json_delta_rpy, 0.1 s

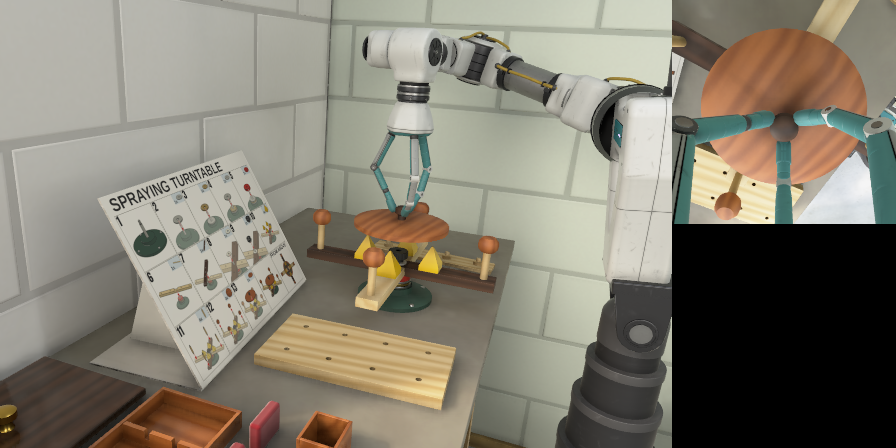R 424 -51 985, 0 0 -100, -100 1 0, 22, tips 0 -17 198, 15 8 198, -16 9 199. Base. Camera 178 943 1270, 34 -89 -30, -93 -37 5

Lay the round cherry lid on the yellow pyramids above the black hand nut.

{"arm": {"grip": 0.04}}
